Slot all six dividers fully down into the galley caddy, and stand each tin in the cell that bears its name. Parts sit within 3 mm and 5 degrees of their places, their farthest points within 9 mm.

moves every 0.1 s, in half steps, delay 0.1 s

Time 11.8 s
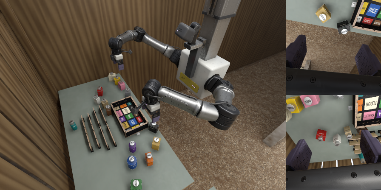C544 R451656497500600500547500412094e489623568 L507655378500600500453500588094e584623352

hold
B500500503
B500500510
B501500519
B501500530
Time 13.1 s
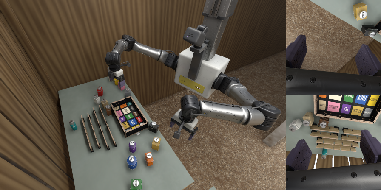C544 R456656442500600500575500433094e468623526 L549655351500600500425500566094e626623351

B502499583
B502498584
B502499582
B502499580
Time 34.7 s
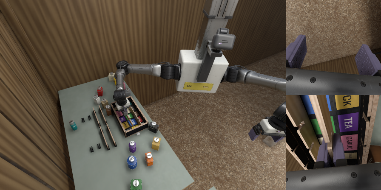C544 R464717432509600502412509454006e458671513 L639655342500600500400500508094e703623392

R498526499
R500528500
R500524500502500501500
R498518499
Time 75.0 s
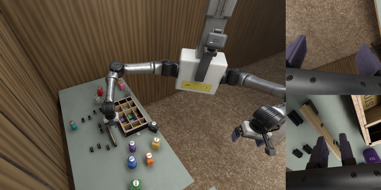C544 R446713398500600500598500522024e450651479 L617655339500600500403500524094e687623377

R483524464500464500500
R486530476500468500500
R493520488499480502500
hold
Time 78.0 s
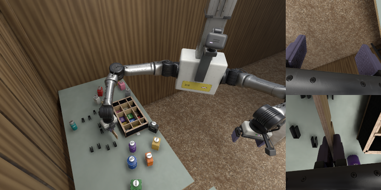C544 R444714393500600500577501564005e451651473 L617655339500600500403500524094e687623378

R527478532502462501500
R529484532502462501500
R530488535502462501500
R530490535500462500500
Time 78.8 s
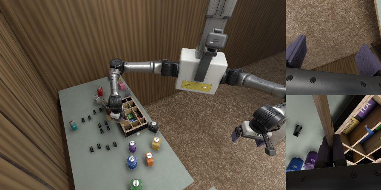C544 R455707407498600500531501595005e450652487 L617655339500600500403500524094e688623377

R530500537500462500500
R530500537500462500500
R532500535502462501500
R530502535502462501500
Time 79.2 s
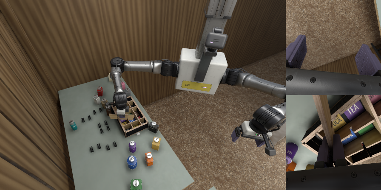C544 R463707415497600499500501600005e450653495 L617655339500600500403500524094e688623377

R530502535500462500500
R530502537500464500500
R530504537499464502500
R530506535499464502500
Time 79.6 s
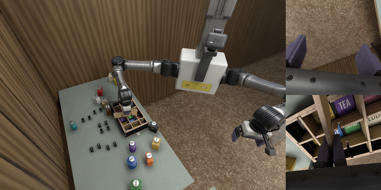C544 R469708423496600499473500596005e451655502 L617655339500600500403500524094e688623377

R529510530500466500500
R522512526500472500500
R512510516500484500500
hold
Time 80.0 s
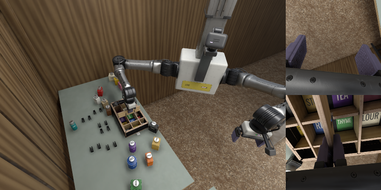C544 R474710429496600497452500588005e452657507 L617655339500600500403500524094e688623377

hold
R500500500500500500500
hold
R500510500
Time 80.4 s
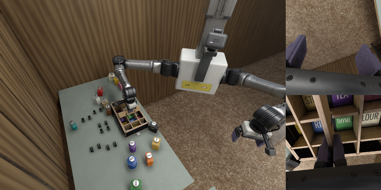C544 R475710429496600497452500587005e452657508 L617655339500600500403500524094e688623377

R501518498
R504516499
R508510502
R505512503
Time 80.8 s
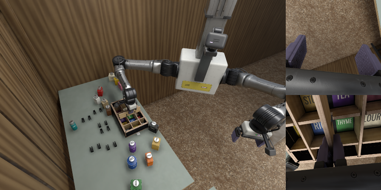C544 R475713429496600497452500588005e452657507 L617655339500600500403500524094e688623377

R501518502
R500524500
R498526499
R498526499500504500500
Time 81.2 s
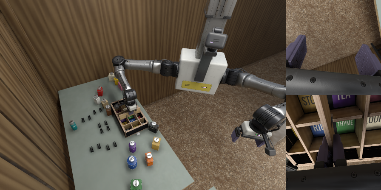C544 R475716429496600498452500587005e452657507 L617655339500600500403500524094e688623377

R498524499500508500500
R502518501502508501500
R506512502503504497500
R508510502502498494500
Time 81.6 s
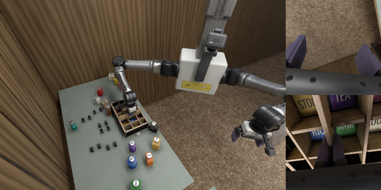C544 R475720429496600499455500589005e452657506 L617655339500600500403500524094e688623377

R506510502502494494500
R504516501503496497500
R502520501503500497500
R500526500
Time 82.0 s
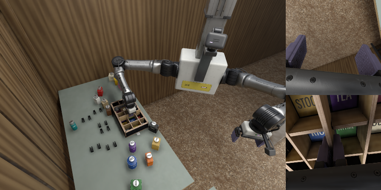C544 R475722429499600500453499588005e451657505 L616655339500600500403500524094e687623377

R500530500
R500528500
R500522500
hold
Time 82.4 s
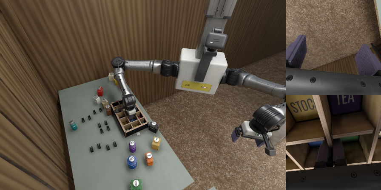C544 R475727429500600500454500589005e451657504 L617655339500600500403500524094e688623377

R502512501
R502512501500502500500
hold
hold
R502508501500500500515
R502506501
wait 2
R502504501
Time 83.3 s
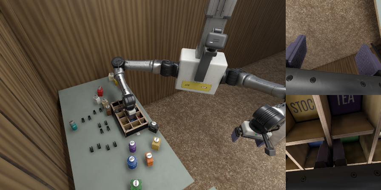C544 R475727429500600500454500589005e451657504 L617655339500600500403500524094e688623377

hold
R498498499
hold
hold
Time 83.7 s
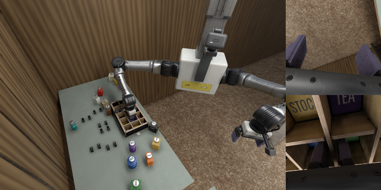C544 R475727429500600500454500589020e451657504 L617655339500600500403500524094e688623377

hold
R500476500
R499450496
R500432477
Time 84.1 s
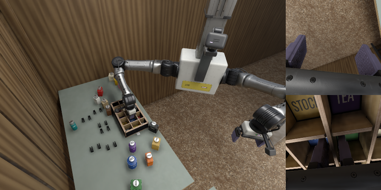C544 R475724429500600500454500589020e451657504 L617655339500600500403500524094e688623377

R502430455
R503448426
R504470408500500500528
R504486400
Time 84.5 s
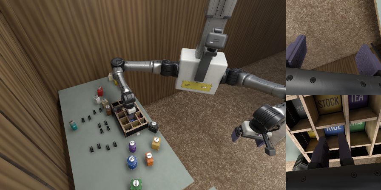C544 R475712420500600500454500589020e450655497 L617655339500600500403500524094e688623377

R504490398e504480398
R502492397
R502488397
R504490398
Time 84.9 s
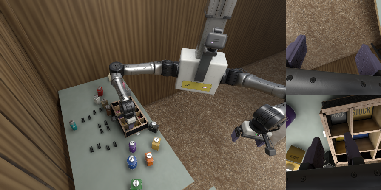C544 R476709396500600500454500589045e451651476 L617655339500600500403500524094e687623377

R504492398
R504492400e530486409
R502494405
R501500424
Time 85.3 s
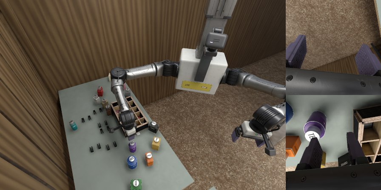C544 R477707375501600501454500589048e456650455 L617655339500600500403500524094e687623377

R502508447
R500508475
R500504494
hold
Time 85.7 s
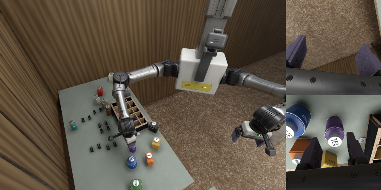C544 R477708365500600500454500589048e461650444 L617655339500600500403500524094e687623377

hold
R507512504
R517522507499500502500
R520534509
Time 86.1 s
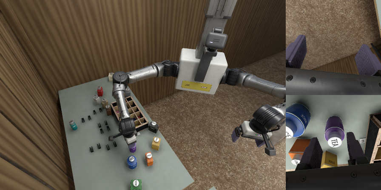C544 R477709365500600500454500589048e461650445 L617655339500600500403500524094e688623377

R516536508500502500493
R509532506
R503520503498500499460
R500512500500500500460
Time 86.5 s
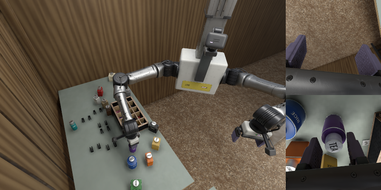C544 R481716367500600500454500589048e461653445 L617655339500600500403500524094e688623377

R500506500500500500460
R501502498500500500465
hold
hold
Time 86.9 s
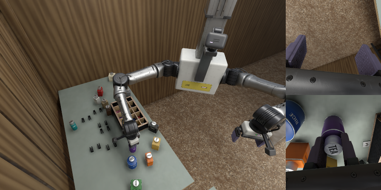C544 R481717367500600500454500589030e461654445 L617655339500600500403500524094e688623377

R500474500
R498446506
R490422522e488462530
R482418545
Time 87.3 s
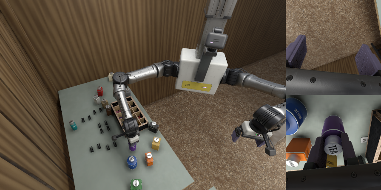C544 R481710368500600500454500589030e460652446 L617655339500600500403500524094e688623377

R471432571
R466454588
R464474598
R463486602
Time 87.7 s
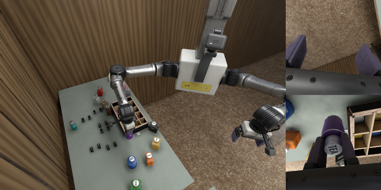C544 R475698383500600499454501589030e455647460 L617655339500600500403500524094e687623378

R460492603e480508608
R460494603
R461494601
R461498601
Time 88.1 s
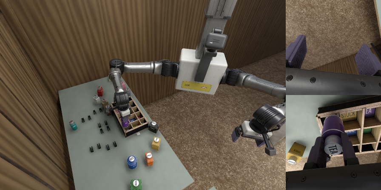C544 R466696405500600499454501589030e450649482 L617655339500600500403500524094e687623378

R462500597
R466506590
R474516568
R483520541
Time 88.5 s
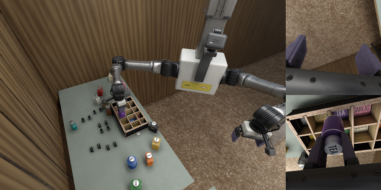C544 R459696425500600499454500589030e451655504 L617655339500600500403500524094e687623378

R492514516
R499504504500498500500
R500500500
hold
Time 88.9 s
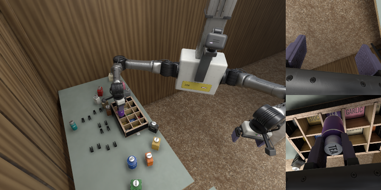C544 R457699428500600499454500589030e452657510 L617655339500600500403500524094e687623378

R500502500
R500510500
R502518501
R502526501
R500532500
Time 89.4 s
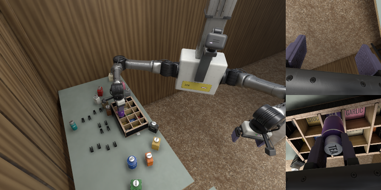C544 R458701428500600500454500589030e452657510 L617655339500600500403500524094e687623378

R500538500
R500540500
R501540498
R500540500
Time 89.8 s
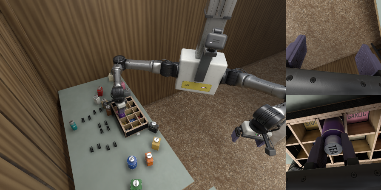C544 R458708428500600500454500589030e452658510 L617655339500600500403500524094e687623378

R500530500
R500518500500500500510
R498508499500500500508
hold
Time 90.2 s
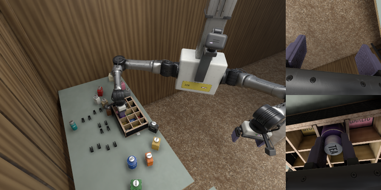C544 R458715428500600500454500589030e452658509 L617655339500600500403500524094e687623378

hold
hold
R500500500
hold
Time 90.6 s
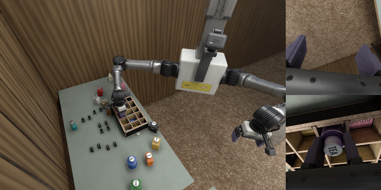C544 R458716428500600500454500589038e452658509 L617655339500600500403500524094e687623378

hold
hold
R499472502
R492448506500498500500
R462452527500494500500
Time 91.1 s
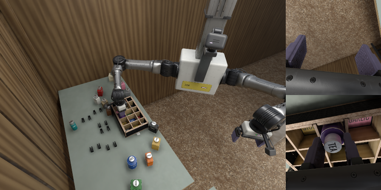C544 R457712428500600500453500589038e452658509 L617655339500600500403500524094e687623378

R433472551500490500500
R414488566500488500500
R409496569500488500510e520516551
R410500567502488501500
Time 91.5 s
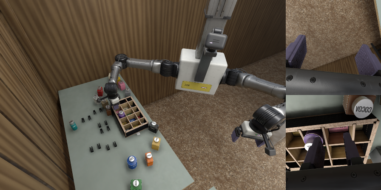C544 R443706439500600500447500585038e455659519 L617655339500600500403500524094e687623378

R410500565500488500500
R410502567500488500500
R414502566500488500500e510506523
R432508552501490502500e507506514
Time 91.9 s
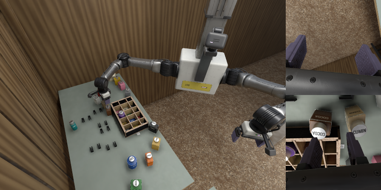C544 R424707453501600500440501580048e458661527 L617655339500600500403500524094e688623377

R454512533501492502500e504506507
R477510515
R493504504
hold
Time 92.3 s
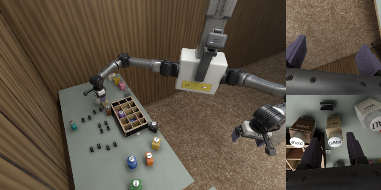C544 R416708459500600500436500577048e459662529 L617655339500600500403500524094e687623377

R500500500
R500502500
R507510504
R514522510
R517532513
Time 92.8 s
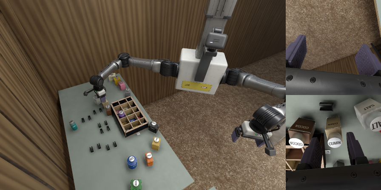C544 R416709460500600500436500577048e460662529 L617655339500600500403500524094e688623377

R515534512498502499493
R509528506
R503522503500500500460
R500512500500500500460
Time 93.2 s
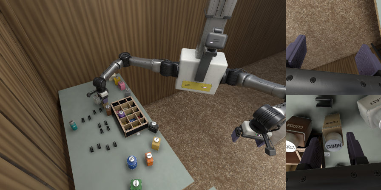C544 R419715462500600499437500578048e461663532 L617655339500600500403500524094e688623377

R500506500500500500461
hold
hold
R500478500500502500500
